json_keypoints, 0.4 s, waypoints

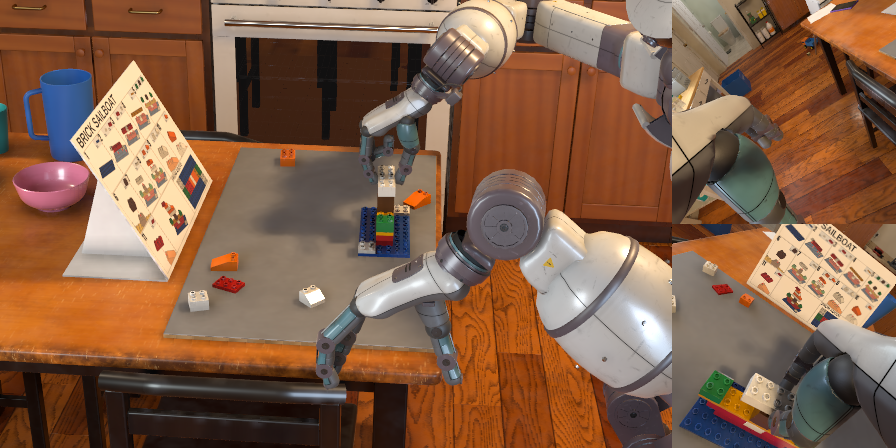R 640 -185 131, -1 0 -100, 100 0 -1, 13, tips 21 34 153, 23 80 155, 9 55 79. L 621 594 229, 0 0 -100, -100 0 0, 119, tips 21 13 152, 30 -130 154, 6 -130 154. Base. Camera 632 1672 969, 5 -89 -45, -100 -6 1
{"right": {"points": [641.0, -185.5, 251.0, 623.3, -185.1, 131.1, 656.6, -185.1, 130.8], "thumb": [21.5, 33.8, 152.8], "index": [23.5, 79.7, 154.8], "middle": [8.9, 55.3, 79.4]}, "left": {"points": [621.2, 593.6, 349.4, 551.7, 593.6, 229.4, 690.7, 593.7, 229.4], "thumb": [21.4, 13.5, 151.9], "index": [29.9, -129.6, 153.6], "middle": [5.8, -130.1, 154.5]}, "base": [0.0, 0.0, 0.000]}

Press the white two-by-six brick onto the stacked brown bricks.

{"right": {"points": [638.9, -184.8, 245.2, 629.1, -184.1, 125.2, 649.5, -184.7, 125.3], "thumb": [23.6, 54.1, 147.1], "index": [26.3, 60.6, 148.8], "middle": [9.0, 55.3, 79.4]}, "left": {"points": [621.3, 593.9, 349.3, 551.8, 593.8, 229.2, 690.8, 593.9, 229.3]}, "base": [0.2, -0.1, 0.000]}
